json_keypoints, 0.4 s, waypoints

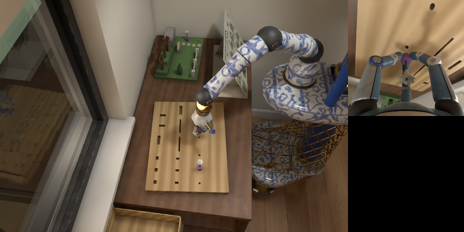R 521 307 74, 6 -4 -100, 100 8 6, 18, tips 0 -17 146, 15 9 147, -14 8 147. Base. Camera 484 1160 1299, 11 -60 -79, -99 -13 -4
{"arm": {"points": [513.2, 311.7, 193.5, 501.7, 305.6, 72.8, 539.4, 308.5, 75.0], "thumb": [0.0, -17.3, 146.3], "index": [14.6, 8.6, 146.6], "middle": [-14.2, 8.3, 146.7]}, "base": [0.0, 0.0, 0.000]}

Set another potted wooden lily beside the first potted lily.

{"arm": {"points": [528.6, 164.1, 204.7, 523.3, 157.9, 84.5, 546.1, 159.1, 85.6], "thumb": [0.0, -8.8, 142.7], "index": [3.3, 2.2, 140.9], "middle": [-3.0, 2.0, 141.0]}, "base": [-0.1, 0.2, 0.000]}
